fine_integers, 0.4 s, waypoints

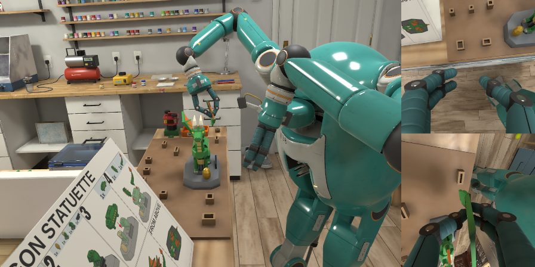R 233 -352 1011, -17 46 -87, -91 27 32, 0, tips 0 -6 145, 12 8 146, -12 8 146. L 372 104 1041, 35 -13 -93, -61 -78 -12, 36, tips 0 27 145, 12 -26 147, -12 -26 147. Base. Camera 776 667 1372, -41 -84 -36, -89 45 -5
23285,-35224,101118,-16676,23952,7433,0,0,-623,14469,1152,759,14617,-1151,807,14604,37209,10419,104142,28945,-10379,5970,3558,0,2663,14548,1152,-2596,14665,-1151,-2615,14678,0,0,0

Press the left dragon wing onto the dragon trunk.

24507,-33260,105232,-20768,20258,3841,0,0,2049,12792,1151,-1490,13437,-1151,-1162,13554,37202,10413,104154,28943,-10380,5974,3585,0,2693,14555,1151,-2579,14658,-1151,-2621,14672,-11,10,-1
